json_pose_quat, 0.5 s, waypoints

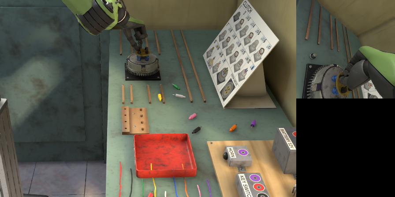R 385 -499 108, -14 -33 -93, 88 -47 4, 0, tips 17 37 124, 16 57 124, 7 44 71, -10 40 62. Base. Camera -1140 -619 814, 85 4 -53, 7 -100 3
{"arm": {"position": [0.385, -0.499, 0.108], "rotation": [0.110, 0.844, 0.504, -0.147], "gripper": 0.000, "thumb": [0.017, 0.037, 0.124], "index": [0.016, 0.057, 0.124], "middle": [0.007, 0.044, 0.071], "ring": [-0.010, 0.040, 0.062]}, "base": [0.000, 0.000, 0.000]}

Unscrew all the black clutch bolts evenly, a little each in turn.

{"arm": {"position": [0.384, -0.498, 0.105], "rotation": [0.249, 0.591, 0.749, -0.166], "gripper": 0.001, "thumb": [0.018, 0.063, 0.112], "index": [0.020, 0.033, 0.113], "middle": [0.007, 0.044, 0.065], "ring": [-0.010, 0.041, 0.057]}}
